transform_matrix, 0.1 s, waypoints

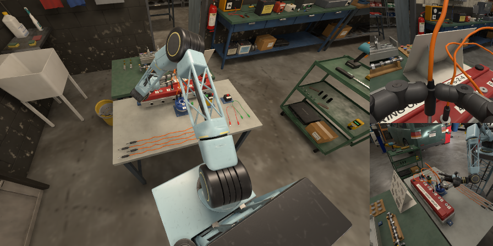R 914 -87 314, 64 -75 -16, -76 -65 1, 7, tips 0 -17 156, 30 108 170, 0 13 159, -30 95 175. Base. Camera 5 170 975, 53 -27 -81, -45 -89 0
matrix: 0.115 -0.756 0.644 0.914 -0.112 -0.654 -0.748 -0.087 0.987 0.014 -0.160 0.314; gripper: 0.007; thumb: 0.000 -0.017 0.156; index: 0.030 0.108 0.170; middle: 0.000 0.013 0.159; ring: -0.030 0.095 0.175
base: 0.000 0.000 0.000

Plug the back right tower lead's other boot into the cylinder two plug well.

matrix: 0.087 -0.751 0.654 0.939 -0.081 -0.660 -0.747 -0.078 0.993 0.012 -0.118 0.270; gripper: 0.000; thumb: 0.000 0.000 0.147; index: 0.030 0.109 0.170; middle: 0.000 -0.015 0.139; ring: -0.030 0.095 0.176
